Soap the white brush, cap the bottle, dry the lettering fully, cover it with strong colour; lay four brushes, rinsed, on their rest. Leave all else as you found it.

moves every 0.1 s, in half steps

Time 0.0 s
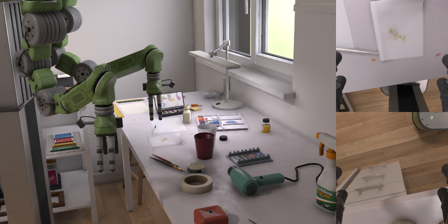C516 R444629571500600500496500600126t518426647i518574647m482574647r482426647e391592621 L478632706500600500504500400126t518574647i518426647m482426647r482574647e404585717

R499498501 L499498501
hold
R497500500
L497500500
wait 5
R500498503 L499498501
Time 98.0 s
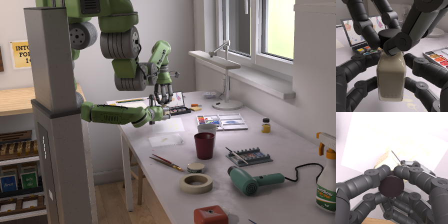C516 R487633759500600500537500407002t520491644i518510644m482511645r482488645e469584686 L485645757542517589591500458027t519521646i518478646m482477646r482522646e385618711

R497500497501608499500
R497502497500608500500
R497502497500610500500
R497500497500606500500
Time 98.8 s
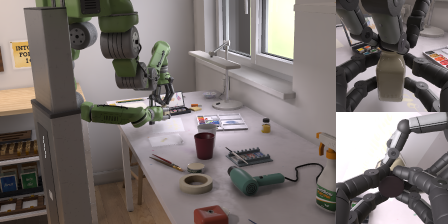C516 R486634760500600500413500450002t520491644i518509644m482511645r482488644e469590687 L485645757542517589590500457027t519521646i518478646m482477646r482522645e384618711

R499500499500572500500
R499502499500572500500
R497500497500574500500 Li501547471r501455473
R500498497500492500500 L500498497500500500500t500471486i501549468r501458475
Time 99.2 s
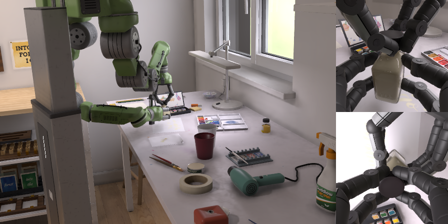C516 R486634760500600500400500493002t520491644i518508643m482510645r482489644e469591687 L486645756544517588590500455027t519517644i518475648m482473648r482518643e384618711

Ri500473485r500529484 L499498499t500473487i501550468m501551466r501460478
Li501550467m501553463
Lm501552465r501459476
Lm501551466r501458476
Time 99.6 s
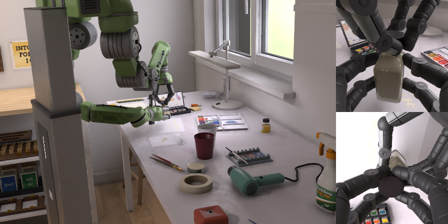C516 R486634760500600500403500477001t520491644i518509644m482510644r482488645e469590687 L485645757544517588590500456027t519519645i518476647m482475647r482520644e383618711

Rt498517491i500474485m500472483 L499498499500496500500
R499498496500512500500t498517492i500475486m500473485r500529484
R499498496500522500500t498516492r500528485
R500498497500520500500i500476487m500474485
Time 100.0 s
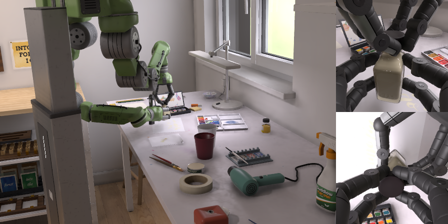C516 R486634760500600499401500485002t520490644i518508644m482510645r482489645e469590687 L485645756544517588590500456027t519519645i518476647m482475647r482520644e384618711

Rt498516492i500477488m500474486r500526486 Li501549468m501550467r501458477
Rt499515493i500478489m500475487r500525487
Ri500479489m500476487r500524487
Rt499514494i500479490m500477488r500523489
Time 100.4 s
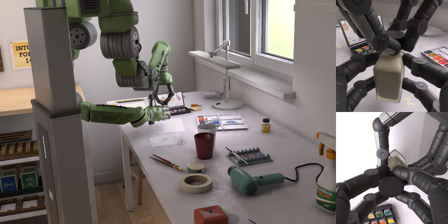C516 R486634760500600499401500486002t520490644i518509644m482510645r482489645e469590688 L485645756544517588589500455027t519519645i518476647m482475647r482520644e383617711

Rt498513494i500480490m500478489r500522489
R499500496t498512494i500482491m500479489r500521490
Rt498511495i500484492m500481491r500520491
Rt499510496i500485493m500482492r500518492 Li501549467m501550466
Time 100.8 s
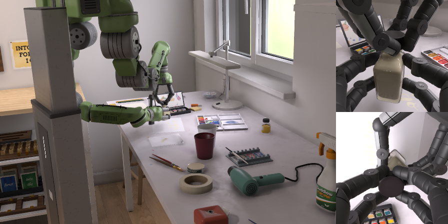C516 R486634760500600499401500486003t520490645i518509644m482511645r482488645e469590687 L485645756544517588589500455027t519519645i518476647m482475647r482520644e383617711

Ri500486494m500483492r500517492 Li501549467m501550466r501459478
Rt499509496i500487494
Ri500488495m500485493r500516493
R500500494503500500500t499505498i500493497m500491496r500509496
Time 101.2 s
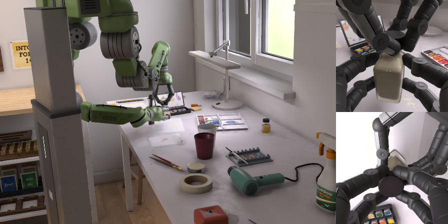C516 R486634760500600499401500485003t520489645i518509644m482511646r482488646e469590687 L485645756544517588589500455027t519519645i518476647m482475647r482520644e383618711

R500500494503488500500t500501500i500499500m500499500r500501500
R500500497500484500500t500499500i500501500m500501500r500499500 Li501549467m501551465r501459478
R500500497t500498500i500501500m500501500r500499500
Rt500498500i500502500m500502500r500498500
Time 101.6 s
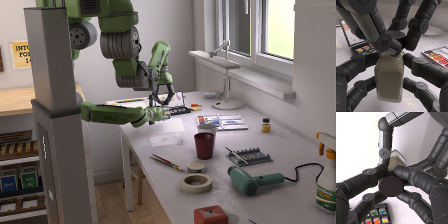C516 R486634760500600500403500477006t520488645i518510645m482513646r482486646e469590687 L485645757543517588590500456027t519520645i518477646m482476647r482521644e384618711

Rt500497500i500503500m500502500r500498500
Rt499490501i500511501m500510500r500491500 Lt499471486i501548468m501550465r501457477
Rt499486501i500520502m500516500r500485500 Li501547469m501549466r501456475
R497490497i500524503m500518500r500484500 Lt499470485i501547470m501548468r501455475
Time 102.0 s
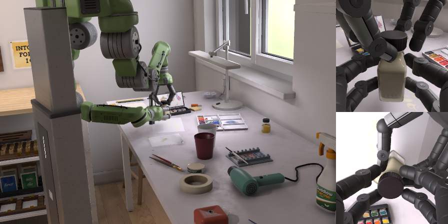C516 R486634760500600500403500478029t519477646i518522645m482524646r482476646e469591687 L485645757543517589590500457027t518522646i518479645m482478645r482523646e384618711

R499478499i500514501m500510500r500491500 Li501545472m501546469r501454473
R499464499t499497500i500503500m500502500r500498500 Lt500468484i501544473m501546470r501454473
R500458497i500498500m500498500r500502500
R500462497
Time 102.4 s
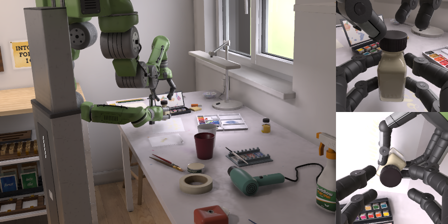C516 R486627760500600500403500478041t518472646i518529646m482529646r482471646e469587688 L485645757542517589590500457027t519521646i518479645m482478645r482523646e384618711

R500472497
R500484497
hold
hold
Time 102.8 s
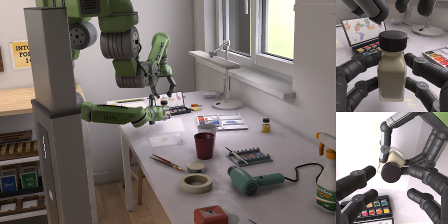C516 R486624760500600500403500478040t518472646i518529646m482529646r482472646e469585688 L485645757542517589590500457027t519521646i518479645m482478645r482523646e384618711

R501494499501500499500t500496500i500503500m500503500r500496500 L500498497
R504490499504500499500t500491500i500509500m500509500r500491500 Lt499468483i501544473m501546470r501453473
R508484497507502496500t500486500i500514500m500514500r500486500
R514480494510504493500t500483500i500518500m500517500r500483500 Li501544473m501546470r501453472
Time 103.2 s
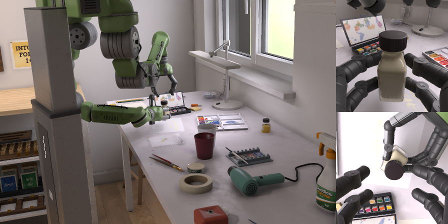C516 R488622760503600504402503479060t518461646i518538646m482538646r482462646e469586687 L485645757542517589590500457027t518522646i518479645m482478645r482523646e384618711

R520476492511504492500t500482500i500519500m500519500r500481500 Li501544473m501546470r501454472
R523476489510504490500t500485500i500516500m500516500r500484500 Li501544473m501546470r501454472
R525478483510506490500t500490500r500489500 Li501544473m501546470r501454472
R528480477510506490500m500505500 Li501544473m501546470r501454472
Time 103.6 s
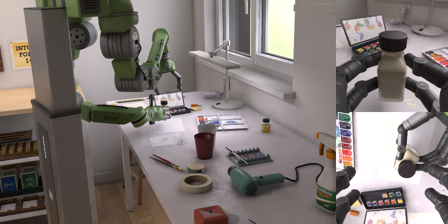C516 R494617758510599511402512483095t518444647i518556647m482556646r482444647e470588684 L485645757542517589590500457027t518522646i518479645m482478645r482523646e384618711

R531482472509504492500i500502500 Li501544473m501546470r501454472
R534486466507504493500 Li501544473m501546470r501454472
R537488458507506493500e506510463 Li501544473m501546470r501453472e500502500
R541490451506506492500 L499498499
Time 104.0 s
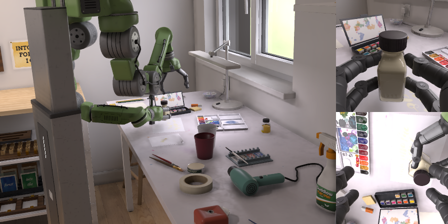C516 R502614750516597517402519488097t518443647i518557647m482557646r482443647e471592677 L485645757542517589590500457027t518522646i518479645m482478645r482523646e384618711

R547494439504506490500 L493492507500496500500
R552496428504506490500e507516445 L483488520500490500500e500502497
R557500418503506492500 L473484541500478500500
R561504411501506493500 L462482561500470500500t500467483i501544474m501546471r501453472
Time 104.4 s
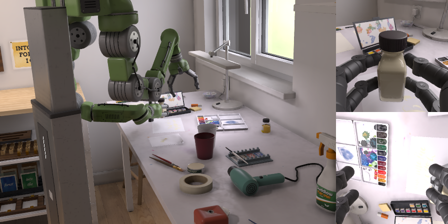C516 R514614734523595519404525493097t518443647i518557647m482557646r482443647e472596665 L481643764532518593595500468027t518522646i518479645m482478645r482523646e385618709

R562508404500506492500 L453484578501466499500
R562510401497506492500 L448488586501464499500
R562512398496506493500 L440492588500468500500
R562514398496506493500 L440494585501476501500
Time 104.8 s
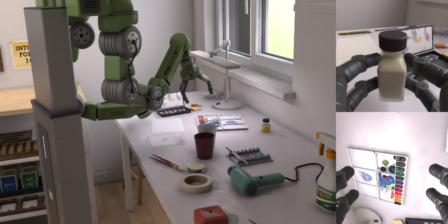C516 R528616713529594518405530496097t518443647i518557647m482557646r482443647e473601651 L469641783509518598600500491027t519521646i518479645m482478645r482523646e388619705

R560516398496506493500 L440496582501480501500
R560518398494506494500 L443502576500480500500
R560520398493506496500 L450508564501484499500
R557522398493506496500 L460516551500488500500t499467482i501544474m501546471r501453472
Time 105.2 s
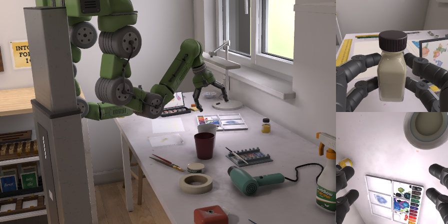C516 R541620690533593513406534499097t518443647i518557647m482557646r482443647e473605641 L457642799497517598600500503027t519521646i518479645m482478645r482523646e391619701

R555522397493506496500 L472524537500492500500i501544474m501546471r501453472
R555520397494504497500 L483528523500494500500i501544474m501546471r501453472
R554520395494504497500 L490530510i501544474m501546471r501453472
R553520397493504499500 L496528504i501544474m501546471r501453471
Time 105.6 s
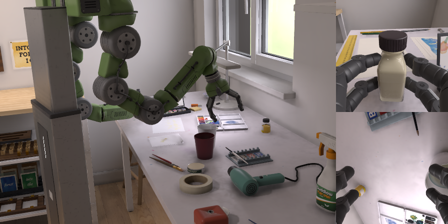C516 R553625668535593509407536501097t518443647i518557647m482557646r482443647e473608633 L454649804493518598600500507027t518521646i518479645m482478645r482523646e394621702

R551520395493502501500 L497526500i501544474m501546471r501453471
R548520393492502503500 L499522499i501544474m501546471r501453471
R547520391492500503500 L499514499i501544474m501546471r501453471
R545520393492498506500 L499508499i501544474m501546471r501453471
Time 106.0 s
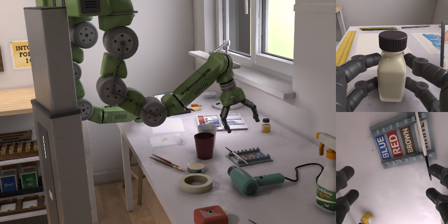C516 R564630644532595504405533499097t518443647i518557647m482557646r482443647e477608628 L454653804493517598600500507027t518521646i518479645m482478645r482523646e395621702

R543520393491498508500 L499504499i501544474m501546471r501453471
R537520395493498510500 Li501544474m501546471r501453471
R533518400493496513500 Li501544475m501546472r501453472
R527516405491496514500 Li501544475m501546472r501453472
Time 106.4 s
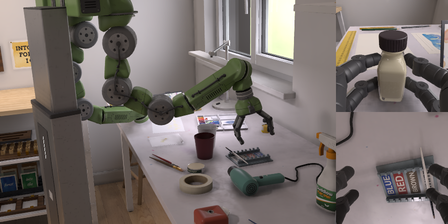C516 R572634621523597500403523495097t518443647i518557647m482557646r482443647e486605623 L454653804493517598600500507027t518521646i518479645m482478645r482523646e395621702

R523514415493496516500 Li501544475m501546472r501453472
R519512422493494516500 Li501544475m501546471r501453471
R514512426494492517500 Li501544475m501546471r501453471
R509510429496492518500 Li501544475m501546471r501453471
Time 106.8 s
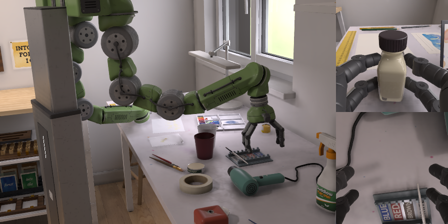C516 R576638604510599497401510489097t518443647i518557647m482557646r482443647e496599617 L454653804493517598600500507027t518521646i518479645m482478645r482523646e395621702

R507510434494492520500 Li501544475m501546471r501453471
R504510436496492521500 Li501544475m501546471r501453471
R500508438497490523500 Li501544475m501546472r501453471
R497508441496490524500 Li501544475m501546472r501453471
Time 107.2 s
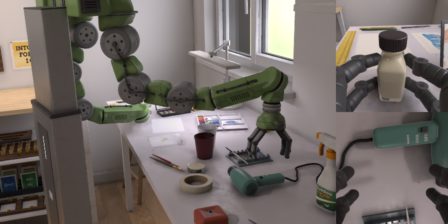C516 R576641589493600495402492482097t518443647i518557647m482557646r482443647e505591611 L454653803493517598600500507027t518521646i518479645m482478645r482523646e395621702

R497508443497490525500 Li501544475m501546472r501453471
R493508448499488524500 Li501544475m501546472r501453471
R493506459500490520500 Li501544475m501546472r501453471
R493502473500494514500 Li501544475m501546472r501453471
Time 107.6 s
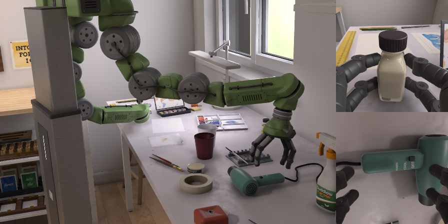C516 R575643579476597494407475474097t518443647i518557647m482557646r482443647e515583605 L454653803493517598600500507027t518521646i518479645m482478645r482523646e395621702

R496498487499498507500 Li501544475m501546472r501453471
Li501544475m501546472r501453471
Li501544475m501546472r501453471
Li501544475m501546472r501453471
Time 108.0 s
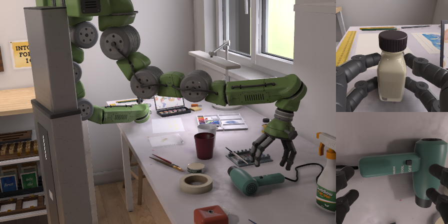C516 R575643578474596493407473474097t518443647i518557647m482557646r482443647e517581604 L454653803493517598600500507027t518521646i518479645m482478645r482523646e395621702

Li501544476m501546472r501453471
Li501544476m501546472r501453471
R497498503 Li501544476m501546472r501453471
R496498504 Li501544475m501546472r501453471
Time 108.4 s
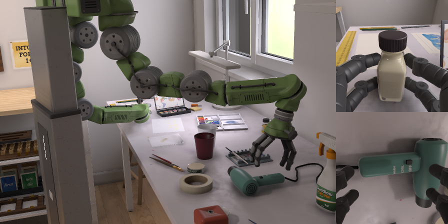C516 R575643578474596493407473474097t518443647i518557647m482557646r482443647e517581604 L454653803493517598600500507027t518521646i518479645m482478645r482522646e395621702

R496496504 Lt499467482i501544475m501546472r501453471
Li501544475m501546472r501453471
Li501544475m501546472r501453471
Li501544475m501546472r501453471
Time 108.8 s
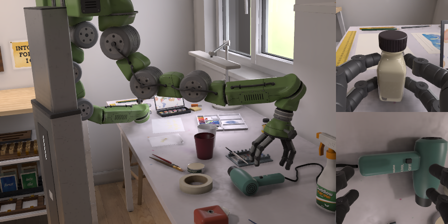C516 R575643579474596493407473474097t518443647i518557647m482557646r482443647e517581604 L454653803493517598600500507027t518521646i518479645m482478645r482522646e395621702

L499500501500500500500i501544475m501546472r501453471
Lt500467481i501544475m501546471r501453470
Li501544475m501546472r501453471
L497500500i501544475m501546472r501453471
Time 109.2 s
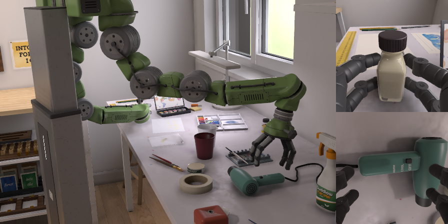C516 R575643579474596493407473474097t518443647i518557647m482557646r482443647e517581604 L454653803493517598600501507027t519521646i518479645m482478645r482522646e395622702

Li501544475m501546472r501453471
Li501544475m501546472r501453471
Li501544475m501546472r501453471
Li501544475m501546472r501453470
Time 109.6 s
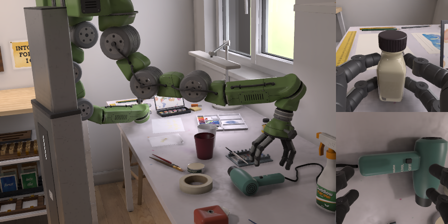C516 R575643579474596493407473474097t518443647i518557647m482557646r482443647e517581604 L454653803493517598600500507027t519521646i518479645m482478645r482522646e395621702

L499500501500500500500t499473487i501537482m501539480r501460479
Lt500489496i501515495m501517494r501483494
Lt500501500i500500501m500500501r500500501
Lt500501500i500499500m500499500r500501500
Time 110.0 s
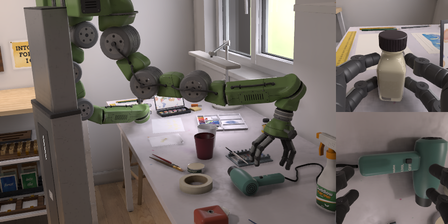C516 R575643579474596493407473474097t518443647i518557647m482557646r482443647e517581604 L454653804493517598600501507030t519523646i518477646m482476646r482524647e395622702

Lt500501500i500499500m500499500r500501500
Lt500501499i500499499m500499499r500501499
Lt500504500i500496500m500496500r500505500
Lt500512500i500488500m500488500r500512500
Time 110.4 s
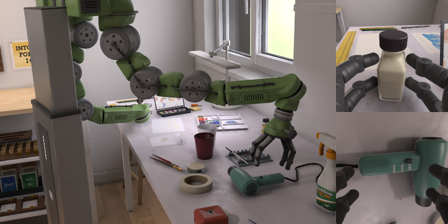C516 R575643579474596493407473474097t518443647i518557647m482557646r482443647e517581604 L454653804493517598600501507036t519526646i518474646m482473646r482527646e395622702

Lt500513501i500487501r500512500
Lt500509501i500490501r500508500
Lt500503500
Li500499500
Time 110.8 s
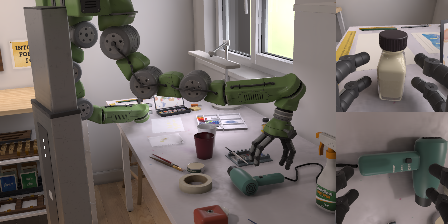C516 R575643579474596493407473474097t518443647i518557647m482557646r482443647e517581604 L454653804493517598600501507058t519537647i518463647m482463646r482537647e395622702

hold
hold
hold
hold
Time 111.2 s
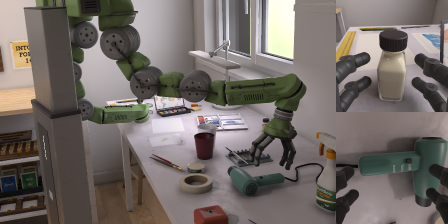C516 R575643579474596493407473474097t518443647i518557647m482557646r482443647e517581604 L454653804493517598600501507058t519537646i518463646m482463646r482537647e395622702

L497500503
L497500503499500499500
hold
hold
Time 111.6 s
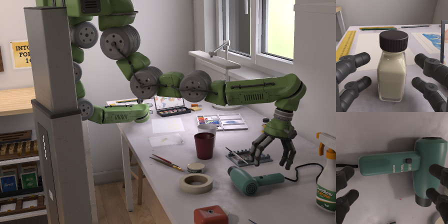C516 R575643579474596493407473474097t518443647i518557647m482557646r482443647e517581604 L454653804493517598600500507058t519537646i518463646m482463646r482537647e396621702

R497506500
R496514501
R496522501
R497528500
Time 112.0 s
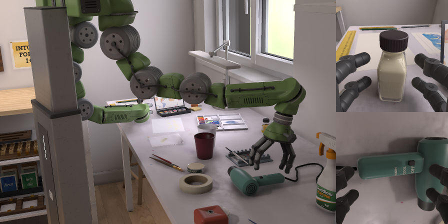C516 R574647579474596493407473474097t518443647i518557647m482557646r482443647e517583604 L454653804493517598600500507058t519537646i518463646m482463646r482537647e395621702

R497532500
R497530500499502499500 L497500500
R499524501
R499518501
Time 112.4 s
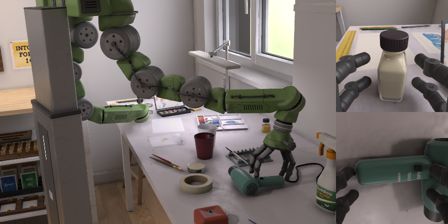C516 R575653579474596493407473475097t518443646i518557647m482557646r482443647e517586604 L454653804493517598600500507058t519537646i518463646m482463646r482537647e395621702

R499512501
R499508501
hold
hold
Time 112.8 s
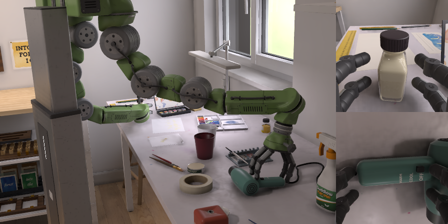C516 R575654579475597493407474475096t518444646i518557647m482557646r482443647e517587604 L454653804493517598600500507058t519537646i518463646m482463646r482537647e395621702

hold
R499502501t500503500i500497500m500497500r500503500
Rt500509500i500492500m500491500r500508500
R500502500t500512500i500488500m500488500r500512500
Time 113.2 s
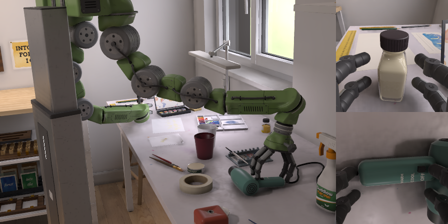C516 R575654579475597493407474475092t518447646i518555646m482552646r482448647e517587604 L454653804493517598600500507058t519537646i518463646m482463646r482537647e395621702

R500502500i500487500m500488500r500512500
R500502503i500487500m500495500r500505500
Rt500495500i500499501m500495500r500505500
R499502501t500501501i500490501m500492500r500507500
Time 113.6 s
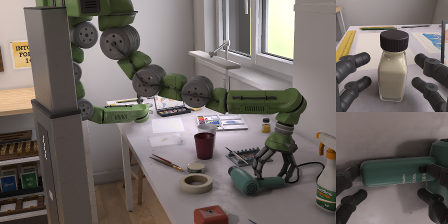C516 R576654579474596492407473475087t518450647i518554646m482543646r482456647e518586604 L454653804493517598600500507058t519537646i518463646m482463646r482537647e395621702

R501502501t500513500i500474499m500477497r500523497
R503502503t500525497i500458494m500464491r500536491 L499500501
Rt500528496i500455492m500466490r500534490
R499506501t500529494i500458490m500474491r500526491
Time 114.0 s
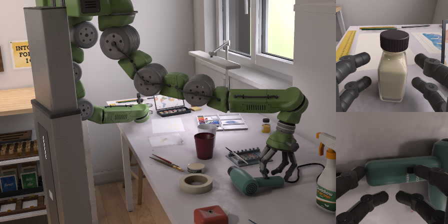C516 R577654579474596492407473475061t518459647i518536645m482508639r482491639e520585604 L454653804493518598600500507058t519537646i518463646m482463646r482537647e396621702

R499508501t500523496i500472495m500492499r500508499
Rt500517497i500481498m500506504r500494504
Rt500512498i500487500m500509505r500491505
Rt500509499i500490501m500512505r500489505
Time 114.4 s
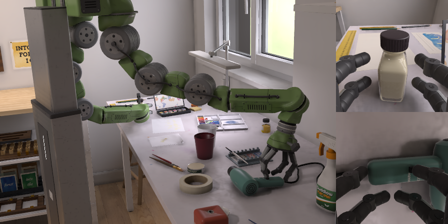C516 R578654579473596492407472475056t518461647i518534645m482512642r482488642e520584604 L454653804493518598600500507058t519537646i518463646m482463646r482537647e395621702

Rt500507499i500493501m500511504r500489504
Rt500505499i500495500m500509502r500491502
R494506500t500503499i500498500m500502500r500498500
R494504500t500501500i500499500m500495499r500505499
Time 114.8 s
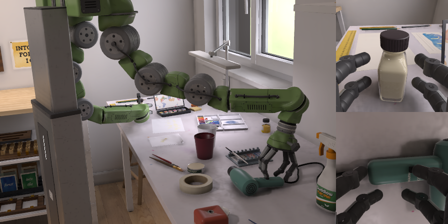C516 R578654579474596492407473475057t518461646i518534645m482520645r482479645e520584604 L454653804493518598600500507058t519537646i518463646m482463646r482537647e395621702

R494500500t500499500i500501500m500494498r500506498
R494494500t500499500i500502500m500497499r500503499
R494490500t500498500i500503500m500501499r500499499
R494490500t500498500i500504501m500503500r500497500
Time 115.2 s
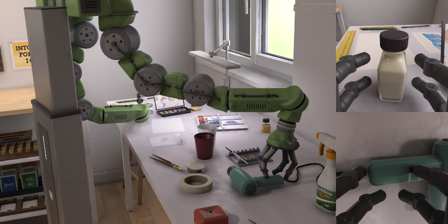C516 R577652579474596493407473475060t518459647i518536645m482517643r482483643e519584604 L454653804493517598600500507058t519537646i518463646m482463646r482537647e395622702

R496492501t500495500i500508501m500512501r500488501
Rt500497500i500509502m500519503r500481503
Rt500499500i500509502m500519503r500481503
Rt500503500i500502501m500514502r500486502
